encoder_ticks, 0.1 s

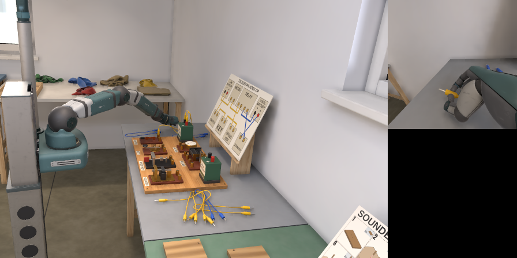R joints -36 77 47 -4 62, 727 535 36, 13 75 -65, 99 -15 2, 1, tips 18 35 107, 18 56 108, 6 45 61. Torso joints 649. Base. Camera -1 -1443 755, 39 86 -33, 92 -39 7
1636,2919,2588,2005,2753,1,18,35,107,18,56,108,6,45,61,649,0,0,2048

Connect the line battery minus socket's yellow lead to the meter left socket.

1636,2908,2595,2010,2753,0,19,46,100,21,44,101,7,45,62,649,0,0,2048
